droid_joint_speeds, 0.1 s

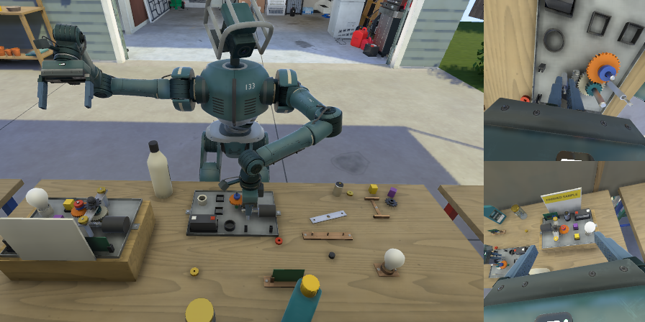R joints 115 86 -66 100 -87 92 -169, 426 -468 408, 72 7 -69, 10 -100 0, 110. L joints 95 19 -104 84 -83 79 -26, 497 58 57, 0 0 -100, -100 0 0, 11. Torso joints 324. Base. Camera 1108 22 743, -79 1 -61, 0 100 2

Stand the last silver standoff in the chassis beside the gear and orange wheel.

[0.00, 0.00, 0.00, 0.00, 0.00, 0.00, 0.00, 0.00, -0.03, -0.01, -0.01, -0.02, -0.01, -0.02, -0.02, 0.76, 0.000, 0.000, 0.000, 0.00]
